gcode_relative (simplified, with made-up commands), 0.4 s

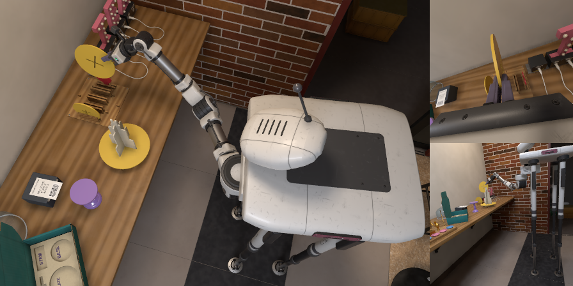R 829 -482 1139, 81 -3 -59, -16 -97 -17, 4. Base. Camera 339 424 2317, 0 -43 -90, -99 -9 5

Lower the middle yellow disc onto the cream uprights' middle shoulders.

G91 G1 X-14.8 Y29.0 Z25.6 A15.3 B-1.1 C1.9 S0.0
